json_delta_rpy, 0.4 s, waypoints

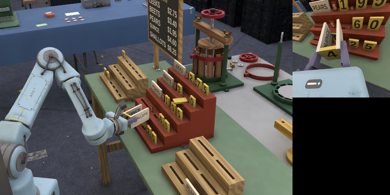R 412 -362 112, 80 -57 -18, -58 -81 0, 48. Base. Camera -798 -641 893, 86 16 -48, 17 -99 -3

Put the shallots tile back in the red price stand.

{"arm": {"position": {"x": 0.1, "y": -1.6, "z": -10.7}, "rotation": {"roll": 0.1, "pitch": 0.3, "yaw": 0.7}, "grip": 0.13}}
